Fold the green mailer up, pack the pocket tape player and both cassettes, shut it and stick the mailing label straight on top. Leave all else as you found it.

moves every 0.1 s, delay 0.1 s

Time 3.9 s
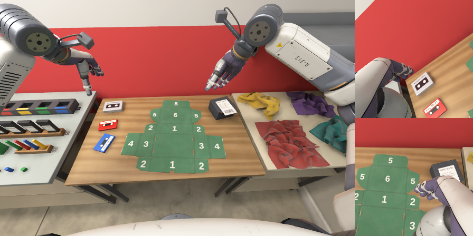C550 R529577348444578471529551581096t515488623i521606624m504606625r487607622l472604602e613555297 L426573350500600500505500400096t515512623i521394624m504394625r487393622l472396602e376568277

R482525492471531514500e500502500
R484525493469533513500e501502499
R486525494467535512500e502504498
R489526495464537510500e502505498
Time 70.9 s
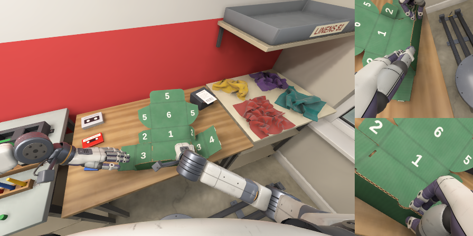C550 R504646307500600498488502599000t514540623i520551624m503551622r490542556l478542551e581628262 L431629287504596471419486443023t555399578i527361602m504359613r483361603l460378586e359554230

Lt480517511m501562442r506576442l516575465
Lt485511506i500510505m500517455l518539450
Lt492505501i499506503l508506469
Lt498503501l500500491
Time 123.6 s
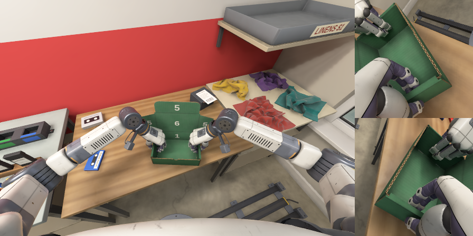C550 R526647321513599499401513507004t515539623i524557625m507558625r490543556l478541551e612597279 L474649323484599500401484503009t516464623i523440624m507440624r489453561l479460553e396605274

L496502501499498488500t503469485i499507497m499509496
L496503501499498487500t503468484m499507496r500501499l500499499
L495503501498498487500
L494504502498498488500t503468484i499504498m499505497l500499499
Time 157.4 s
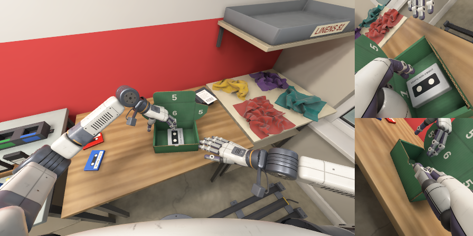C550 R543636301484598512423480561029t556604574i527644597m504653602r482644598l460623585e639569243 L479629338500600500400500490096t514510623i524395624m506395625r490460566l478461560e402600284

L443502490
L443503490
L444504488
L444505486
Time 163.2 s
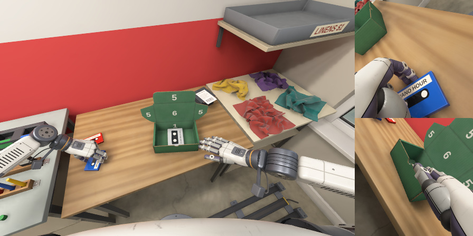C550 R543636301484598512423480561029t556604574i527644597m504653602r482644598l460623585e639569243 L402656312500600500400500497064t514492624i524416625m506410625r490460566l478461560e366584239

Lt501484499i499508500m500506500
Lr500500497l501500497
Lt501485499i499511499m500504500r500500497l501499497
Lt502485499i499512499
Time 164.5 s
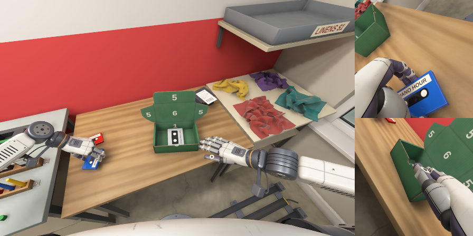C550 R543636301484598512423480561029t556604574i527644597m504653602r482644598l460623585e639569243 L402649312500600499400500497059t514489624i524415625m506413625r490459557l478459552e365581238

L535477518500499500500r500499499
L545486524
L549489526500499500500
L551490526500499500500
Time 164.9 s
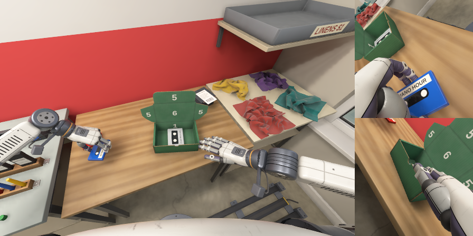C550 R543636301484598512423480561029t556604574i527644597m504653602r482644598l460623585e639569243 L414638318500600499400500496059t514489624i524415625m506414625r490458556l478459551e367584244

L551491524500498500500e520518535
L552493522e521515534
L552494520
L554496517
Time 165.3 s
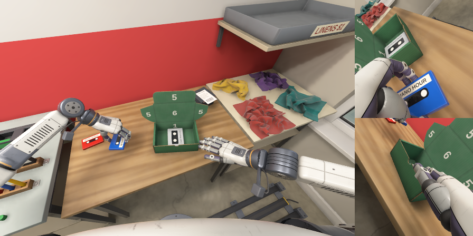C550 R543635301484598512423480561029t556604574i527644597m504653602r482644598l460623585e639569243 L435634328499600499400499494059t514489624i524415625m506413625r490457556l478459551e375592259

L554497514500499500500
L555498512
L556500510
L556500510501499499500
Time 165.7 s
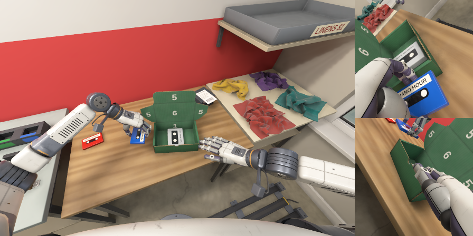C550 R543635301484598512423480561029t556604574i527644597m504653602r482644598l460623585e639569243 L458633334499600499400499493059t514489624i524415625m506413625r490457556l478459551e387598272

L556500510
L554500509
L552501509500500500500
L547501508
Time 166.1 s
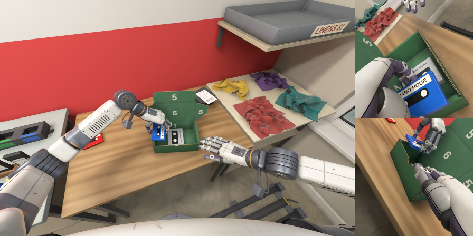C550 R543635301484598512423480561029t556604574i527644597m504653602r482644598l460623585e639569243 L481633338500600499400500493059t514489624i524415625m506413625r490457556l478459551e402602283

L539501507
L527502505
L513501503
hold
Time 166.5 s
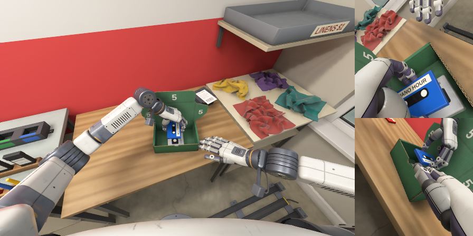C550 R543636301484598512423480561029t556604574i527644597m504653602r482644598l460623585e639569243 L497634341500600499400499493059t514489624i524415625m506413625r490457556l478459551e414603289

hold
hold
L500513501
L501525502
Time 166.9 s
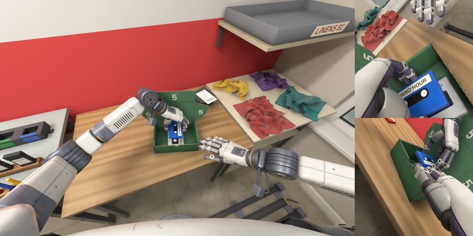C550 R543635301484598512423480561029t556604574i527644597m504653602r482644598l460623585e639569243 L498634341500600499400500493059t514489624i524415625m506413625r490457556l478459551e415603290

L501531501
L500527500
L499522500
L500516500
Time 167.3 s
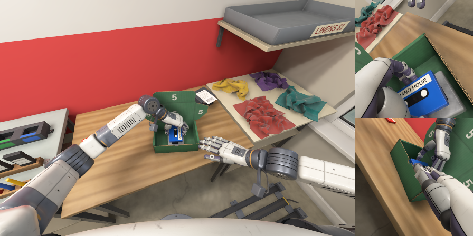C550 R543636301484598512423480561029t556604574i527644597m504653602r482644598l460623585e639569243 L498645342500600499400500493059t514489624i524415625m506413625r490457556l478459551e416606287

L500509500
hold
hold
Lt502488499i499509500m500502500
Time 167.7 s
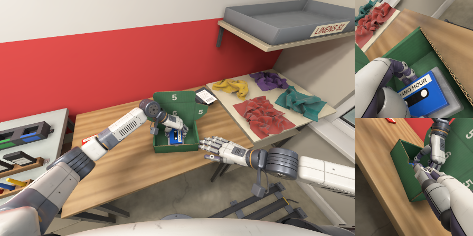C550 R543636301484598512423480561029t556604574i527644597m504653602r482644598l460623585e639569243 L498649342500600499400500493059t515489624i524415625m506414625r490457556l478459551e417607286

Lt501496500i500503500m500501500
Lt500501500i500499500m500499500
Lt500503500i500497500m500497500
Lt500505500i500495500m500494500
Lt500513500i500488500m500487501r500500503l500500503
Lt500511500i500491500m500485501r500501504l500501503
Li500495500m500487500r500502507l501502506
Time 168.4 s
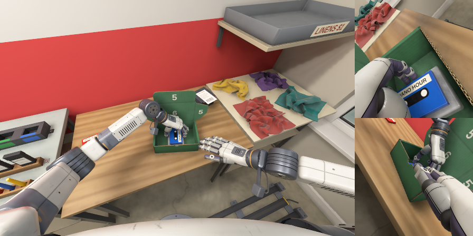C550 R543635301484598512423480561029t556604574i527644597m504653602r482644598l460623585e639569243 L498649342500600499400500493077t514499625i524406626m506405625r490458557l478459552e417608286

Lt501501500m500501500r500501504
Lm500505500r499499504l500500503
L500497500r500500502l500500502
L500481500r500500502l500500502
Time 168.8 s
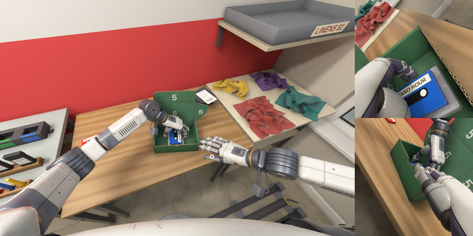C550 R543635301484598512423480561029t556604574i527644597m504653602r482644598l460623585e639569243 L498649342500600499400500493084t515502625i524404625m506403625r490458563l478460557e417608286

L500463500m500501500
L496453500500498500500r500501501
L489456498500496500500r500501501
L473471495500490500500
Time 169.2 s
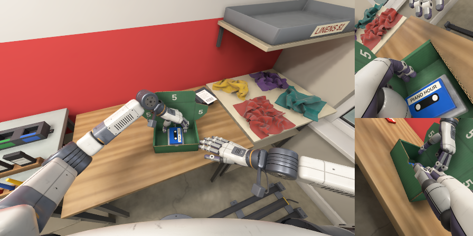C550 R543636301484598512423480561029t556604574i527644597m504653602r482644598l460623585e639569243 L497635342500600499400500491083t515502625i524404625m506404625r490459565l478461559e415604289

L456486493500484500500
L447497492499481500500
L446500491499480500500
L447502491500480500500
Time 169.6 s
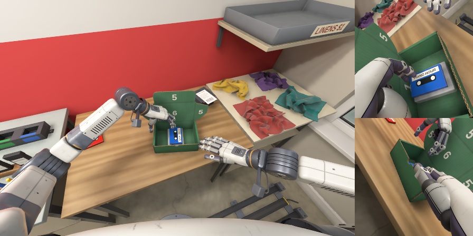C550 R543635301484598512423480561029t556604574i527644597m504653602r482644598l460623585e639569243 L479629339500600499405500469083t515502625i524404625m506404625r490460566l478461559e401602282

L447502492500480500500
L448502492500480500500
L450502492500480501500e466486465
L453503494500480501500
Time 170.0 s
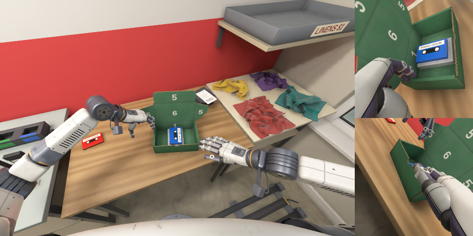C550 R543635301484598512423480561029t556604574i527644597m504653602r482644598l460623585e639569243 L458630336501600500418500443083t515502625i524404625m506404625r490460566l478461559e385600266

L457504496500481500500
L461505498499481500500
L463505500500480500500
L466505501500480500500
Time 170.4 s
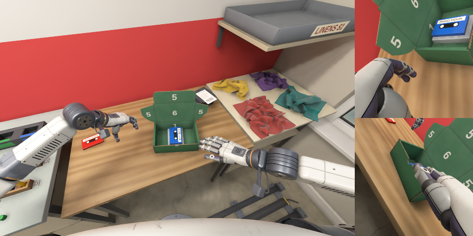C550 R543635301484598512423480561029t556604574i527644597m504653602r482644598l460623585e639569243 L440631334500600499437500422083t515502625i524404625m506404625r490460566l478461559e375594254

L468506501500480500500
L470506502500480500500
L471506502500481501500
L472506503500481501500
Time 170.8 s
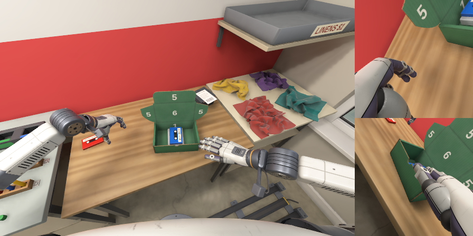C550 R543635301484598512423480561029t556604574i527644597m504653602r482644598l460623585e639569243 L427633335501600500462500408083t515502625i524404625m506404625r490460566l478461559e370590246

L472507503500480500500
L472507503500480500500
L472507503500480500500
L473507503500480501500
